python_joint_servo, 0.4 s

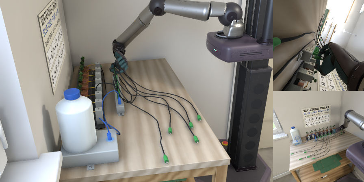R joints 15 82 -22 54 -94 -103 -35, 651 -34 922, 65 68 -35, -71 70 5, 2, tips 18 34 106, 19 57 108, 6 45 63, -10 43 56, -22 42 50. Torso joints 771. Base. Camera 682 1354 1493, -9 -89 -44, -99 13 -5
arm.servo_j([0.253, 1.427, -0.386, 0.950, -1.640, -1.805, -0.614])
arm.gripper.move(0.002)
arm.move_thumb(0.018, 0.034, 0.106)
arm.move_index(0.019, 0.057, 0.108)
arm.move_middle(0.006, 0.045, 0.063)
arm.move_ring(-0.010, 0.043, 0.056)
arm.move_little(-0.022, 0.042, 0.050)
torso.move(0.771)
base.move(0.000, 0.000, 0.000)

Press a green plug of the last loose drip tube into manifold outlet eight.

arm.servo_j([0.259, 1.449, -0.385, 0.929, -1.638, -1.803, -0.614])
arm.gripper.move(0.000)
arm.move_thumb(0.019, 0.041, 0.103)
arm.move_index(0.020, 0.050, 0.104)
arm.move_middle(0.006, 0.045, 0.062)
arm.move_little(-0.021, 0.042, 0.049)
